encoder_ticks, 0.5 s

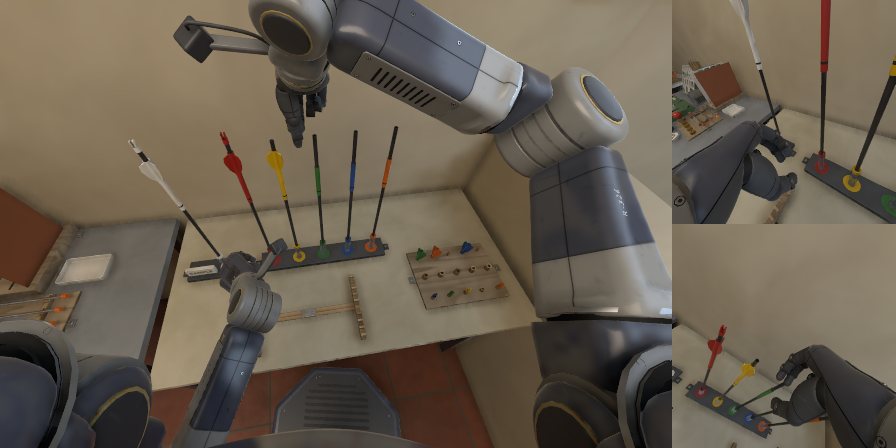R joints 2 104 -68 83 64 -98 66, 487 85 534, 3 3 -100, 98 19 4, 24, tips 15 27 124, 23 67 125, 6 66 125, -10 40 66, -21 39 59. L joints -1 -21 -19 125 -47 -74 90, 386 214 217, 45 -10 -89, -42 -90 -11, 22, tips 16 -28 125, 24 -66 125, 7 -65 126, -10 -40 66, -21 -39 60. Torso joints 639. Base. Camera 106 4 791, 59 2 -81, 4 -100 0
2067,3230,1273,2993,2781,935,2793,24,15,27,124,23,67,125,6,66,125,-10,40,66,-21,39,59,2038,1815,1837,3466,1517,1209,3068,22,16,-28,125,24,-66,125,7,-65,126,-10,-40,66,-21,-39,60,639,0,0,2048

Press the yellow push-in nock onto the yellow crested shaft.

2314,3147,1324,3266,2812,919,2805,24,14,28,124,24,66,125,6,66,125,-10,40,66,-22,39,59,2038,1816,1835,3468,1517,1205,3066,23,16,-28,125,24,-66,125,6,-66,126,-10,-40,66,-21,-39,59,637,0,0,2048
